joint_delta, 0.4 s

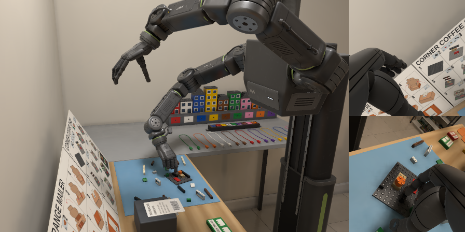R joints 53 53 -92 84 112 -58 -91, 381 -228 826, -11 -5 -99, -31 95 -1, 27, tips 13 12 104, 13 67 104, 5 37 62, -9 34 55, -18 33 50. L joints 124 12 -110 87 88 -69 76, 567 -21 1251, 0 0 -100, -100 0 0, 81, tips 13 10 103, 18 -89 104, 3 -90 105, -11 -90 102, -24 -88 86. Torso joints 834. Base. Camera 697 898 1412, -27 -92 -29, -96 27 1

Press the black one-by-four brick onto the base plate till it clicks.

R501499499501492501507499t500500500i499500502m500500500l501500500 L498497500492502500495500 T499 B500500500
